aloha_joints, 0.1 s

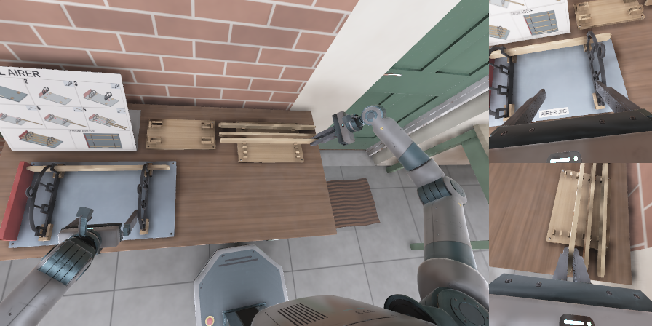R joints 58 49 -62 79 -84 75 -65, 664 -299 918, 3 50 -87, 100 -6 0, 11. L joints 101 102 -124 135 -128 51 42, 427 490 961, 50 -3 -87, -7 -100 0, 128. Torso joints 794. Base. Camera 279 232 1755, 34 -22 -92, -14 -97 18
[1.769, 1.773, -2.163, 2.353, -2.238, 0.895, 0.726, 1.00, 1.013, 0.855, -1.080, 1.381, -1.459, 1.306, -1.138, 0.09, 0.794, 0.000, 0.000, 0.000]

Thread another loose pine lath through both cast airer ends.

[1.769, 1.774, -2.163, 2.353, -2.238, 0.895, 0.725, 1.00, 0.999, 0.865, -1.082, 1.437, -1.467, 1.287, -1.097, 0.00, 0.794, 0.000, 0.000, 0.000]
